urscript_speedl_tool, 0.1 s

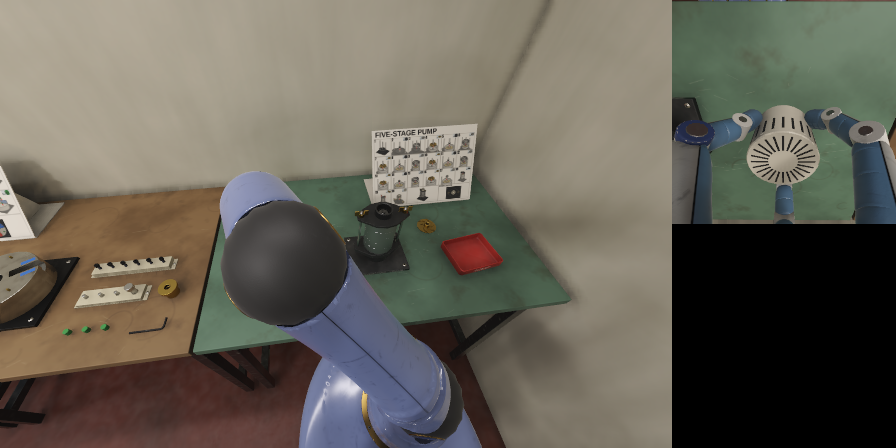R -144 583 378, 0 100 0, -93 0 38, 53, tips 0 -32 146, 27 15 146, -34 20 146. Base. Head -9 49. Camera 1616, 0 75 66, 100 0 0

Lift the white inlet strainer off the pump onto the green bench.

speedl(in_tool([0.133, 0.120, 0.164, 0.00, 0.00, 0.00]), a=5)
rq_move(187)
set_thumb([0.000, 0.000, 0.000])
set_index([0.000, 0.000, 0.000])
set_middle([0.000, 0.000, 0.000])
set_base([0.000, 0.000, 0.00])
set_head([0.00, 0.00])
